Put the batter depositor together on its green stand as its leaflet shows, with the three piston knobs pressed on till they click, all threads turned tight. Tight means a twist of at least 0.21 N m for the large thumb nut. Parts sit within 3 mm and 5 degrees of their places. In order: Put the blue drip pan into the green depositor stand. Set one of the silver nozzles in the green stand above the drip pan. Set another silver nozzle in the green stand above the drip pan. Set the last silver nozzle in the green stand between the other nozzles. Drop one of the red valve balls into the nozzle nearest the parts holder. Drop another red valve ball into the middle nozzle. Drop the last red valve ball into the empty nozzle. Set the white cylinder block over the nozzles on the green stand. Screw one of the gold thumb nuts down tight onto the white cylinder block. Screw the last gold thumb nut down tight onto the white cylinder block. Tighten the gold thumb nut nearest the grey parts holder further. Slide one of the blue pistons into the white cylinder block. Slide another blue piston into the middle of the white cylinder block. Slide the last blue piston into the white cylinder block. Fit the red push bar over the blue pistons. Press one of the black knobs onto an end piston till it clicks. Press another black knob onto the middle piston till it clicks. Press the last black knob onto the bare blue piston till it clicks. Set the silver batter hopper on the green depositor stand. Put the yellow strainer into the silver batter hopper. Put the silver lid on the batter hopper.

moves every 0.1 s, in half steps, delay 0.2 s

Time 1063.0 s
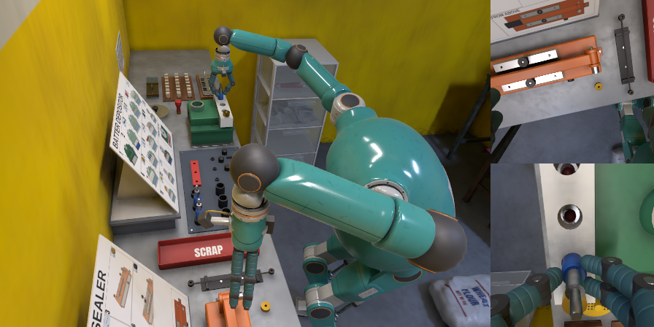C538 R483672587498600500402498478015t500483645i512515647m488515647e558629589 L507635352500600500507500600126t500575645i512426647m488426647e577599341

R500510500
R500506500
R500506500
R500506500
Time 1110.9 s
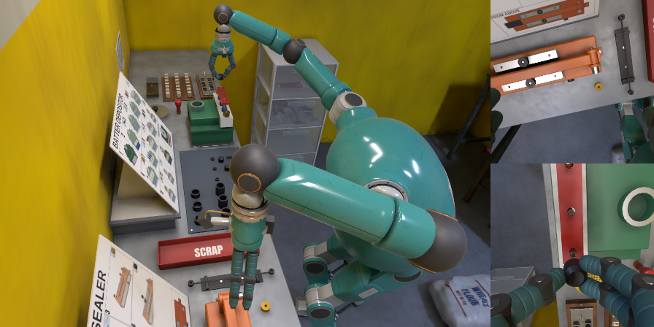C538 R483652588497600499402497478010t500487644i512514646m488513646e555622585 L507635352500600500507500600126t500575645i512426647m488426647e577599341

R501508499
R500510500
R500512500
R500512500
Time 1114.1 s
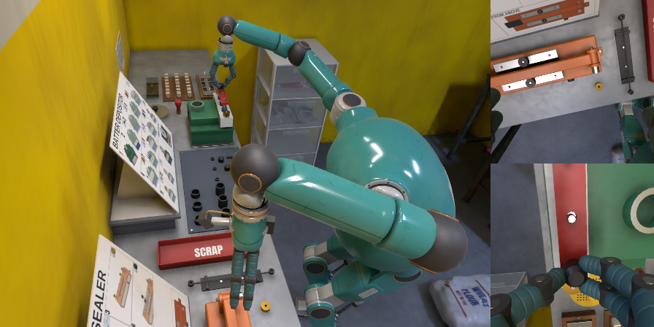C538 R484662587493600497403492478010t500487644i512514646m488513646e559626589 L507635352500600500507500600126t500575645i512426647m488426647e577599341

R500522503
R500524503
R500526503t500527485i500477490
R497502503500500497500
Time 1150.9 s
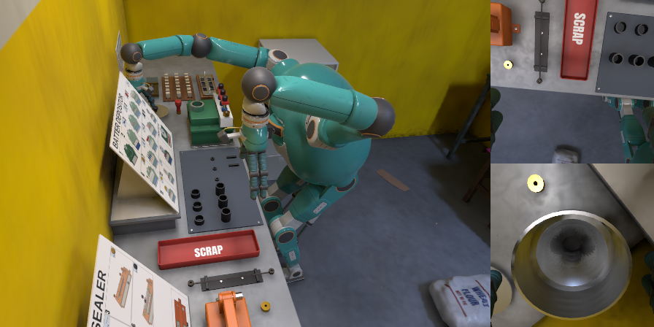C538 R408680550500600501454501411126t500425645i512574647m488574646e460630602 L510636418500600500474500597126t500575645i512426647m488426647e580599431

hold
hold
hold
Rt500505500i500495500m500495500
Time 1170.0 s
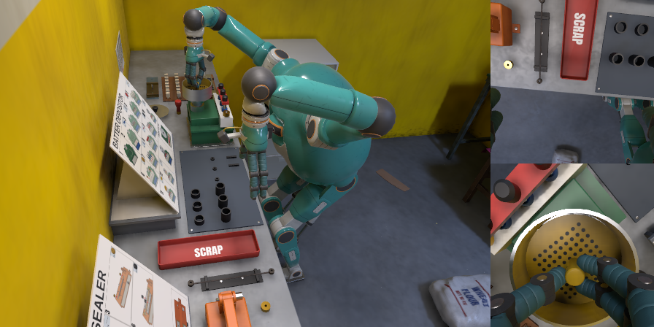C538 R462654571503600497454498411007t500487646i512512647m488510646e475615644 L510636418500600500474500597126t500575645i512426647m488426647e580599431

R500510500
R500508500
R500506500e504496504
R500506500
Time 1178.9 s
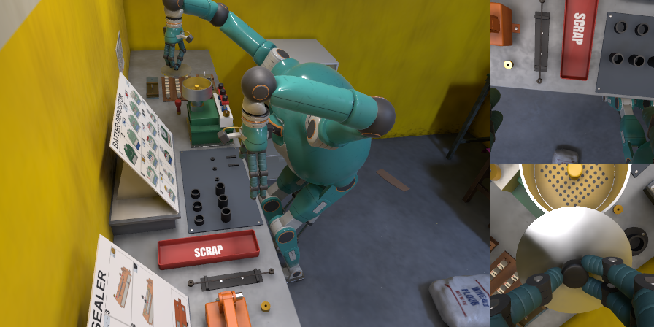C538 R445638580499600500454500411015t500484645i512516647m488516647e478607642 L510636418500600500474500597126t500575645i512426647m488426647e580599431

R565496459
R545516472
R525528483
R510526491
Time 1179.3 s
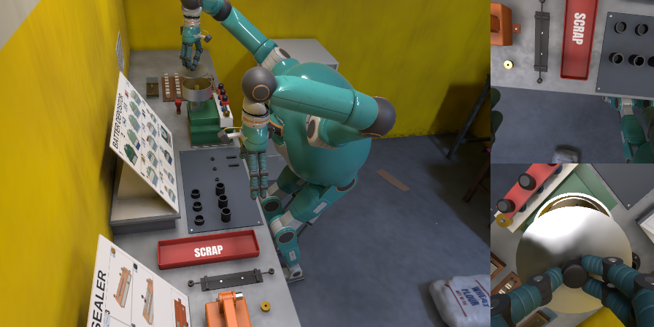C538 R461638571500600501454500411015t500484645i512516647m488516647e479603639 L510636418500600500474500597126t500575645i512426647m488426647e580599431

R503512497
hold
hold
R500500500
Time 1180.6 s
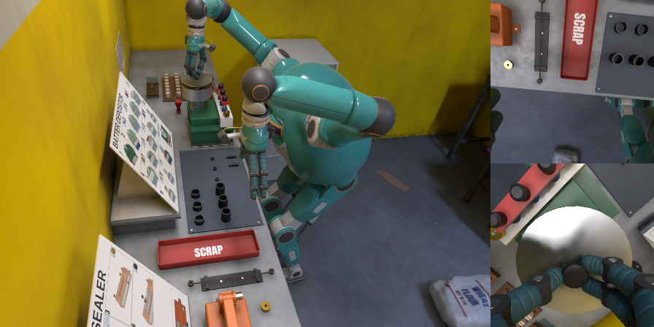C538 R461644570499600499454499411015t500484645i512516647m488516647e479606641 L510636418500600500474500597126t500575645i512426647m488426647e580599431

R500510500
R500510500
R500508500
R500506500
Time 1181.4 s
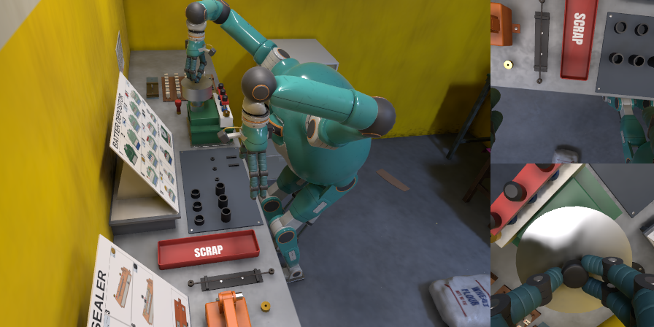C538 R462647570499600499454499411015t500484645i512516646m488516647e478607642 L510635418500600500474500597126t500575645i512426647m488426647e580599431

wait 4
Rt500515494
Rt500507497i500494498m500494498
Rt500499500i500501500m500501500
Rt500498500i500502500m500502500
Rt500498500i500503500m500503500
Rt500497500i500504500m500504500
Rt500491500i500509500m500509500
Rt500484500i500516500m500516500
Rt500482500i500516500m500517500
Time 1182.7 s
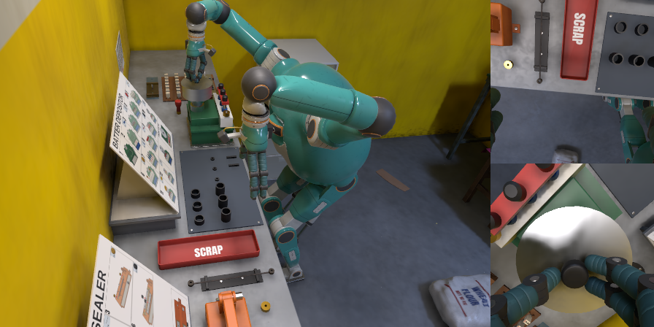C538 R461647570499600499454499411030t500476646i512524647m488523647e478607642 L510636418500600500474500597126t500575645i512426647m488426647e580599431

hold
hold
hold
hold
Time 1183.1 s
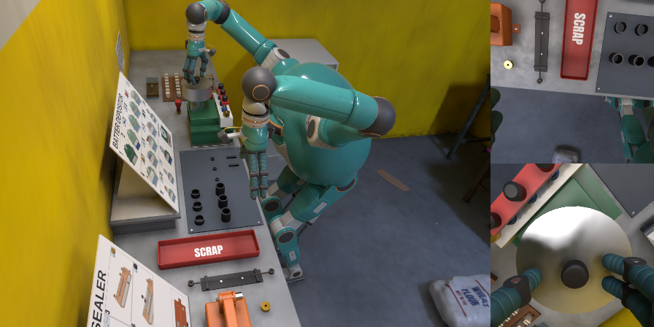C538 R462647570499600499454499411059t500461646i512537647m488538647e478607642 L510636418500600500474500597126t500575645i512426647m488426647e580599431

hold
R500498500
R500488500
R500470500
R508458509
R522452524
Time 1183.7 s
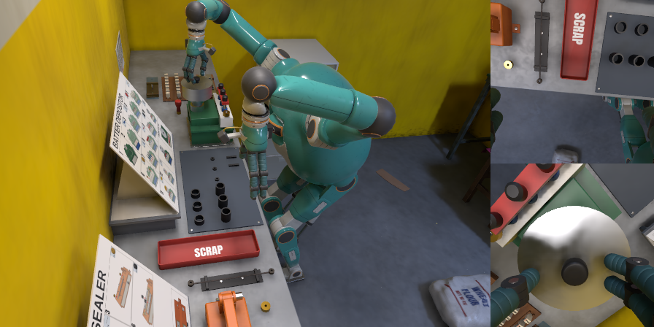C538 R461644570499600499454499411060t500461646i512537647m488538647e478606641 L510636418500600500474500597126t500575645i512426647m488426647e580599431

R531450537501500499500
R535452544
R534462540501500499500
R530474535
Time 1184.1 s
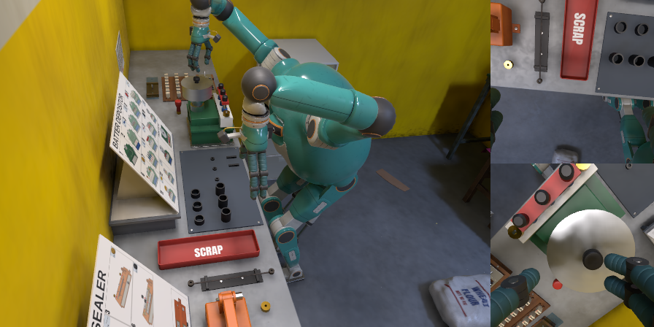C538 R467634577499600499454499411060t500461646i512537647m488538647e483604646 L510635418500600500474500597126t500575645i512426647m488426647e580599431

R520484525
hold
hold
R499500499
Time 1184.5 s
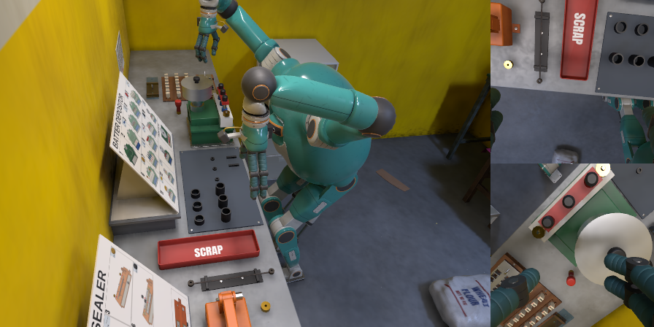C538 R472630583499600500454500411060t500461646i512537647m488538647e485604649 L510635418500600500474500597126t500575645i512426647m488426647e580599431

hold
hold
hold
hold
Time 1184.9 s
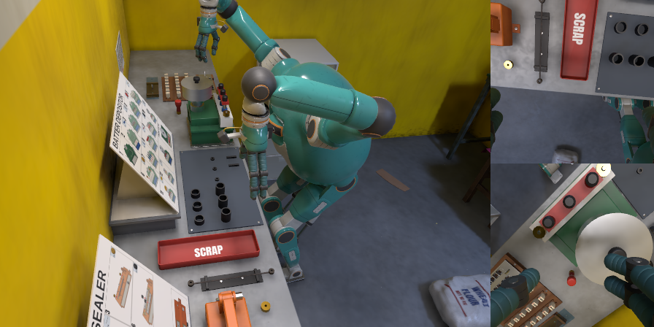C538 R472630583500600500454500411060t500461646i512537647m488538647e485604649 L510636418500600500474500597126t500575645i512426647m488426647e580599431

hold
hold
hold
hold
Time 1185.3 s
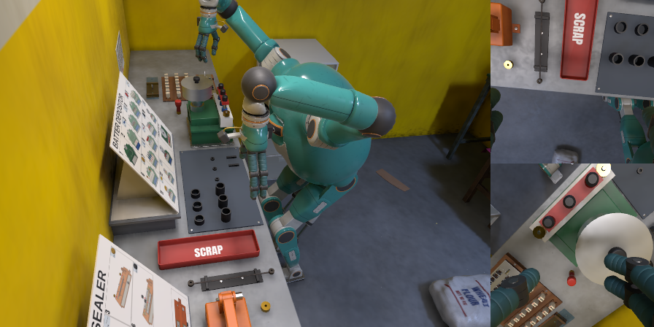C538 R472630583500600500454500411060t500461646i512537647m488538647e485604649 L510636418500600500474500597126t500575645i512426647m488426647e580599431

hold
hold
hold
hold
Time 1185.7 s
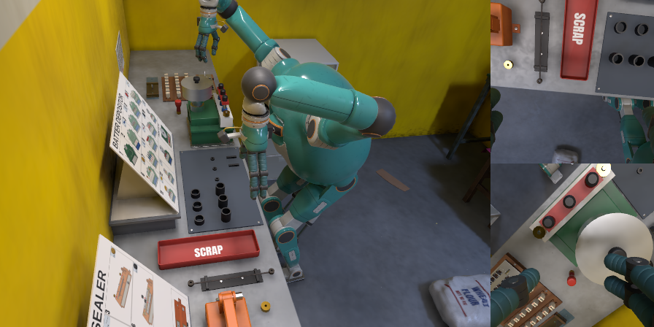C538 R472630583500600500454500411060t500461646i512537647m488538647e485604649 L510636418500600500474500597126t500575645i512426647m488426647e580599431

done
